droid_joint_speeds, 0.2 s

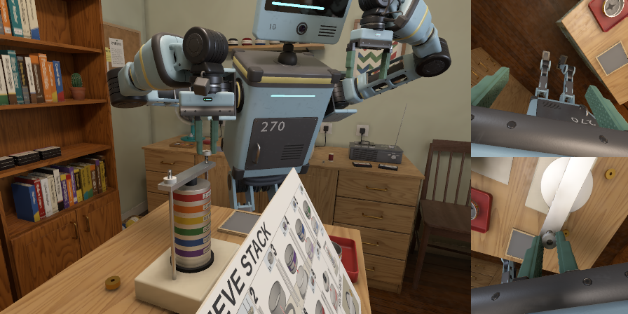R joints 118 65 -79 104 -83 106 -136, 463 -375 284, 0 0 -100, -7 -100 0, 19. L joints 137 32 -66 109 126 -115 90, 340 136 456, 0 0 -100, 0 -100 0, 110. Torso joints 445. Base. Camera 1064 -498 421, -92 29 -25, 30 95 2

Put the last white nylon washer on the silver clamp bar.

[-0.03, 0.00, 0.00, -0.01, 0.01, -0.02, -0.01, 0.91, 0.00, 0.00, 0.00, 0.00, 0.00, 0.00, 0.00, 0.00, 0.000, 0.000, 0.000, 0.00]
